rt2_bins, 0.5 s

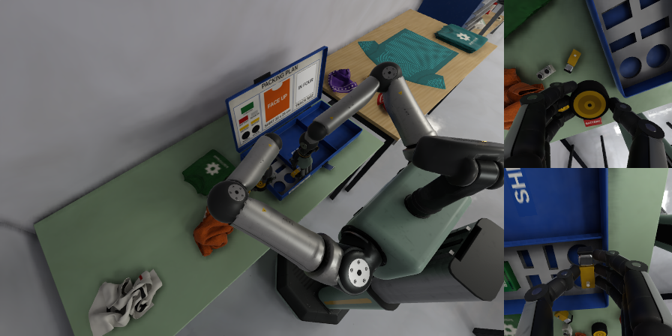R 447 -67 106, -1 -1 -100, -100 0 1, 18, tips 0 -20 144, 23 15 146, 0 16 146, -23 16 146. L 492 144 158, 1 -1 -100, -47 -88 0, 54, tips 0 39 145, 23 -25 147, 0 -33 146, -23 -25 147. Base. Camera 170 489 1053, 39 -35 -85, -64 -77 3

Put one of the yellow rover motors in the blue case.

0 188 137 117 128 127 132 249 128 128 128 128 128 128 128 128 128 128 128 128 128 128 128 128 128 128 174 128 128 128 128 128 128 128 128 128 128 128 128 128 128 128
